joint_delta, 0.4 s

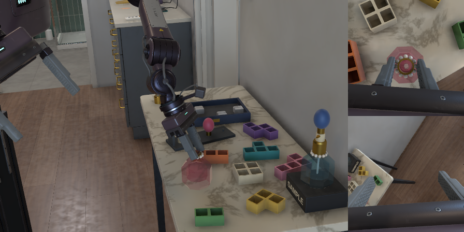R joints 54 125 -60 131 -40 3 -39, 403 -461 405, 61 -1 -79, -42 -85 -31, 110. L joints 71 13 -109 76 -44 -31 -45, 550 -1 101, 43 -8 -90, -19 -98 0, 37. Torso joints 851. Base. Camera 756 -1039 657, -23 89 -39, 97 22 -5

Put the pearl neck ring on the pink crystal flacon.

L493496495489511501494494 B500500500
